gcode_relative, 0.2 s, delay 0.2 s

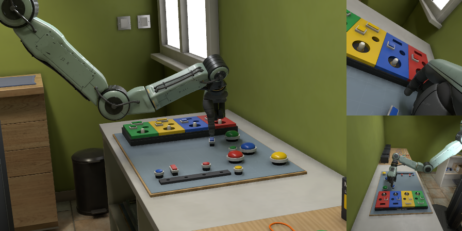R 644 235 74, 0 0 -100, -1 100 0, 50, tips 19 9 149, 19 103 150, 8 53 90, -13 49 80. Base. Camera 678 -1611 572, -9 97 -24, 100 8 -5

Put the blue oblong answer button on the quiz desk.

G91 G1 X0.1 Y0.1 Z-12.6 A0.0 B0.0 C0.0 S38.7
M100 (thumb) -0.2 2.3 0.0
M100 (index) 0.0 -3.3 0.0
